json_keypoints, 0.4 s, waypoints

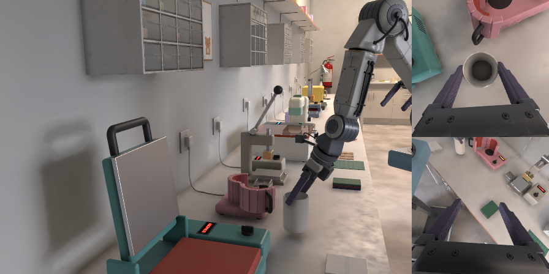R 587 -22 333, 6 74 -68, 100 0 9, 80. L 437 540 119, 44 22 -87, 45 -89 0, 68. Camera -390 1199 501, 89 -41 -19, -42 -91 -2
{"right": {"points": [580.0, -110.2, 413.8, 537.2, -22.2, 328.3, 636.8, -21.9, 337.2]}, "left": {"points": [384.3, 512.7, 222.7, 457.1, 500.2, 118.3, 417.8, 579.1, 118.7]}}

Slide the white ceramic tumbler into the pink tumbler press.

{"right": {"points": [579.8, -110.4, 413.9, 537.1, -22.3, 328.4, 636.7, -22.1, 337.3]}, "left": {"points": [399.2, 501.8, 341.4, 469.1, 488.5, 237.1, 439.9, 560.9, 237.6]}}
